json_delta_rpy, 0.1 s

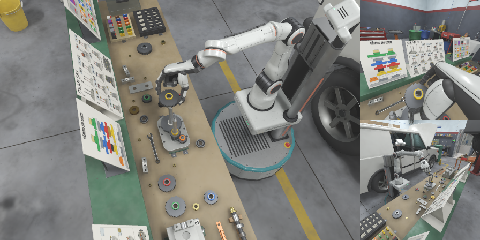R 660 92 1078, 33 33 -88, 71 -70 0, 56, tips 22 14 177, 21 118 178, 9 64 89, -14 61 79, -31 59 72. Base. Camera 824 801 2060, -15 -50 -85, -96 28 1

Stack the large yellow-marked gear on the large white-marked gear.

{"arm": {"position": {"x": -0.6, "y": 5.5, "z": -1.4}, "grip": 0.30}}
